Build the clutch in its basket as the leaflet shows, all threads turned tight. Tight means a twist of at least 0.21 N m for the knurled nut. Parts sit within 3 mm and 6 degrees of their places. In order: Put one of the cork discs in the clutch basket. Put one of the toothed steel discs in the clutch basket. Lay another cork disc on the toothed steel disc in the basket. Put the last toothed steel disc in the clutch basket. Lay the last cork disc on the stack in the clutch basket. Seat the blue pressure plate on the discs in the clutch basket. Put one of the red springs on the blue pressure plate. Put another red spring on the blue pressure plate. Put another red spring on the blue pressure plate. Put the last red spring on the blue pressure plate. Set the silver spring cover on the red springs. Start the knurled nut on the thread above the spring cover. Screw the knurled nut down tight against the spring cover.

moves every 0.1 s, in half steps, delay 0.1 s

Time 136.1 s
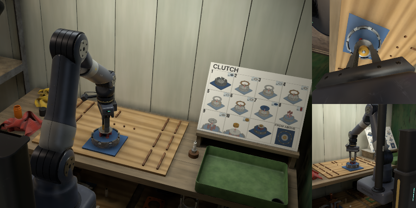C529 R456712577500600500448500585035e437598515

R501498498501398498500
R500500500501434498500
hold
R501500498500496500500
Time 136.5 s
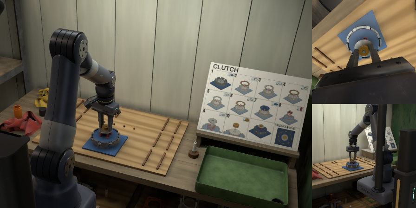C529 R456712577500600500414500550035e437598515

R501498498500500500489
hold
hold
hold
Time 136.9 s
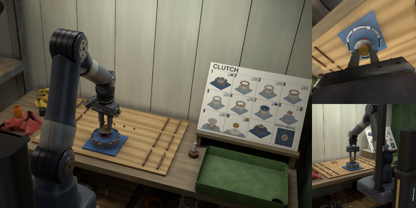C529 R456712576500600500413500550029e437598515

hold
R501498498500500500494
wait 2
R501498498500546500500
R501498498502592501500
R501498498501612503500
R500498500501612503500
